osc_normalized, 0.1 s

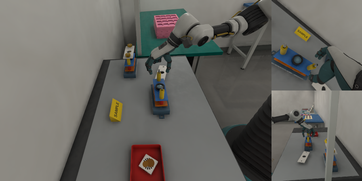R 497 -529 141, 0 0 -100, 80 -60 -1, 63, tips 15 8 124, 23 86 125, 6 86 125, -10 41 60, -22 39 55. Base. Camera 899 -117 538, -40 -63 -67, -81 59 -7

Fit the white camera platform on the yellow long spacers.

[-0.020, -0.015, 0.015, 0.001, 0.001, -0.015, -0.35, 0.000, 0.000, 0.000, 0.000, 0.000, 0.000, 0.000, 0.000, 0.000, 0.002, -0.006, 0.007, 0.000, 0.000, 0.000, 0.000, 0.000, 0.000]
